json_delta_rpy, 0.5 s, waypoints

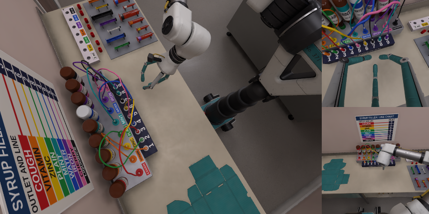R 514 -270 165, 51 -13 -85, -66 -70 -29, 28, tips 0 -20 200, 18 10 200, -18 10 200. Base. Camera 624 -16 784, -18 -20 -96, -88 48 7

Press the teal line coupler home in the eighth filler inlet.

{"arm": {"position": {"x": 25.7, "y": -21.9, "z": -33.5}, "rotation": {"roll": -28.5, "pitch": 25.3, "yaw": 53.6}, "thumb": {"thumb_x": 0.0, "thumb_y": 0.1, "thumb_z": 0.0}, "index": {"index_x": 0.0, "index_y": 0.1, "index_z": 0.0}, "middle": {"middle_x": -0.3, "middle_y": 0.1, "middle_z": 0.1}}, "base": {"forward": -0.1, "left": 0.0, "turn_left": 0.0}}
